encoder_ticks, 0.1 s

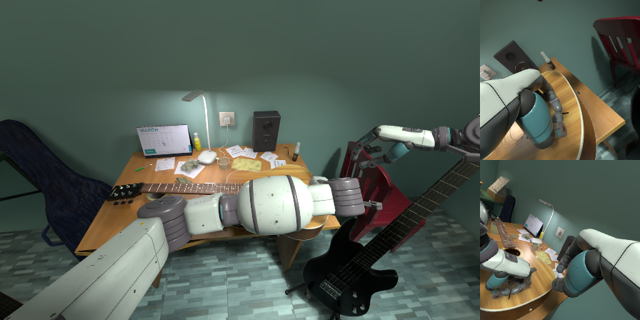R joints 12 74 22 110 114 -50 -30, 622 -445 270, 19 38 -91, 76 53 38, 4, tips 21 40 154, 24 76 155, 8 55 93. L joints 86 -3 -83 98 17 -96 80, 596 -328 84, 8 -3 -100, -98 16 -9, 0, tips 24 -45 132, 28 -66 135, 9 -55 85. Torso joints 425. Base. Head -6 40. Camera 225 -8 637, 76 -8 -64, -10 -99 0
2183,2894,2302,3300,3348,1475,1702,4,21,40,154,24,76,155,8,55,93,3031,2018,1098,3165,2241,961,2963,0,24,-45,132,28,-66,135,9,-55,85,425,0,0,2048,1983,2505

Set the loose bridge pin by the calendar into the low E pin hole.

2184,2894,2300,3298,3349,1476,1702,5,21,40,154,23,76,156,8,55,92,3030,2018,1096,3162,2240,962,2963,0,24,-40,133,27,-70,136,9,-55,85,425,0,0,2048,1982,2505
